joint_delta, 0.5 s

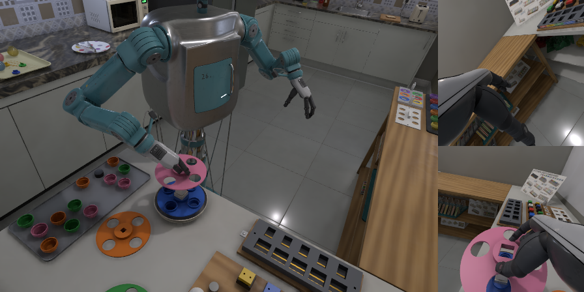R joints -31 42 30 130 76 -63 13, 311 -312 1021, -4 53 -85, 100 6 -1, 32, tips 15 15 124, 15 79 125, 7 45 63. L joints 3 44 -3 144 32 -96 36, 360 283 1053, 0 0 -100, -100 0 0, 96, tips 15 12 123, 21 -106 124, 4 -106 125. Torso joints 422. Base. Camera 842 -706 1632, -54 58 -61, 69 72 8

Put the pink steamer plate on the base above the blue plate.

R506475437431487544421485t502524495i502476495m500500500 B500500500
